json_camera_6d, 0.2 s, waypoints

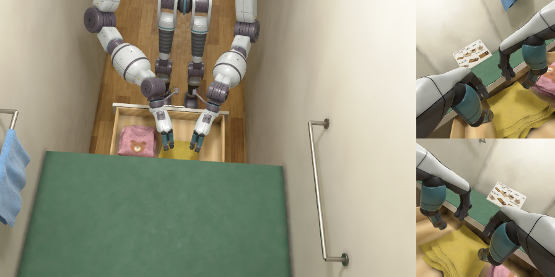R -178 14 1755, 7 73 68, 20 66 -72, 35, tips 21 31 153, 29 85 154, 6 86 155. L -57 21 1769, -27 71 65, 17 -63 75, 34, tips 21 -30 153, 30 -85 154, 6 -85 154. Base. Camera 2385, 11 -45 -88
{"right": {"position": [-0.178, 0.014, 1.755], "rotation": [0.977, -0.188, 0.104, 0.204, 0.659, -0.724], "gripper": 0.035, "thumb": [0.021, 0.031, 0.153], "index": [0.029, 0.085, 0.154], "middle": [0.006, 0.086, 0.155]}, "left": {"position": [-0.057, 0.021, 1.769], "rotation": [-0.947, -0.316, -0.053, 0.170, -0.635, 0.754], "gripper": 0.034, "thumb": [0.021, -0.030, 0.153], "index": [0.030, -0.085, 0.154], "middle": [0.006, -0.085, 0.154]}, "base": [0.000, 0.000, 0.000]}

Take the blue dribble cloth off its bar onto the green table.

{"right": {"position": [-0.176, 0.002, 1.739], "rotation": [0.980, -0.178, 0.093, 0.192, 0.701, -0.686], "gripper": 0.035, "thumb": [0.021, 0.031, 0.153], "index": [0.029, 0.086, 0.155], "middle": [0.006, 0.086, 0.155]}, "left": {"position": [-0.048, 0.010, 1.752], "rotation": [-0.949, -0.312, -0.054, 0.181, -0.674, 0.717], "gripper": 0.034, "thumb": [0.022, -0.030, 0.153], "index": [0.030, -0.085, 0.154], "middle": [0.006, -0.085, 0.154]}, "base": [0.000, 0.000, 0.000]}
